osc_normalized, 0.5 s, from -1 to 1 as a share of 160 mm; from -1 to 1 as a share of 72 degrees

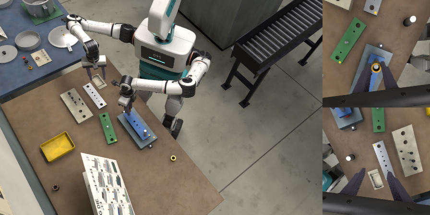R 330 -300 182, 0 0 -100, 52 -85 0, 67. L 419 -53 126, 0 0 -100, -100 1 0, 29. Base. Camera 1100 339 1453, -50 -14 -86, -39 92 7

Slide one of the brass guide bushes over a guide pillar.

[0.000, 0.000, 0.000, 0.000, 0.000, 0.000, -0.05, 0.002, 0.001, -0.247, 0.000, 0.000, 0.000, 0.73, 0.000, 0.000, 0.000]
